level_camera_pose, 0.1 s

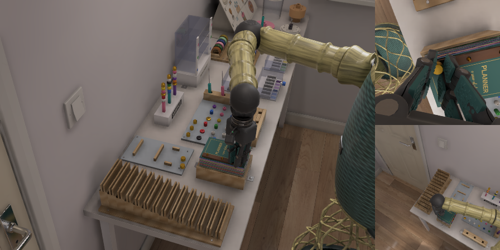R 172 969 1016, 0 100 -1, -64 1 77, 13. Base. Camera 1091, 1 64 77, 100 -1 0
R543742504500600499436501577013 B500500500

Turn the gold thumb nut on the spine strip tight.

R543743504501600500475501597000
